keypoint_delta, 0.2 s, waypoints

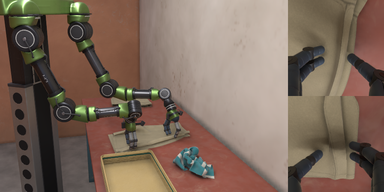R -77 707 1494, 0 100 0, 40 0 -92, 49, tips 0 -34 145, 12 32 147, -12 33 147. L 165 706 1633, -1 100 0, 60 1 -80, 42, tips 0 30 146, 12 -29 146, -12 -29 146. Base. Camera 1539, 0 28 96, 100 0 0

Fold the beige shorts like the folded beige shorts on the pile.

R500509500498499505502499497t500500500i500500500m500500500 L500509499497500504503500497t500499500i500500500m500500500 B500500500
